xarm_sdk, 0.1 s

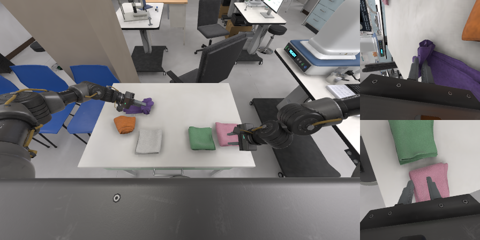R 358 -251 883, 31 31 -90, 94 0 33, 34. L 607 233 839, 11 -81 -58, 2 58 -81, 8. Base. Camera 119 0 1436, 53 0 -85, 0 -100 0
right.set_servo_cartesian([357.6, -251.5, 882.8, 159.9, -16.8, 96.0])
right.set_gripper_position(261)
left.set_servo_cartesian([607.4, 233.1, 839.4, -125.5, 4.3, -175.5])
left.set_gripper_position(65)
base.move(0.0, 0.0, 0.0)

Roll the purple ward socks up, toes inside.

right.set_servo_cartesian([357.7, -251.4, 883.0, 159.9, -16.8, 96.0])
left.set_servo_cartesian([607.4, 236.0, 843.4, -126.0, 4.3, -175.1])
left.set_gripper_position(35)
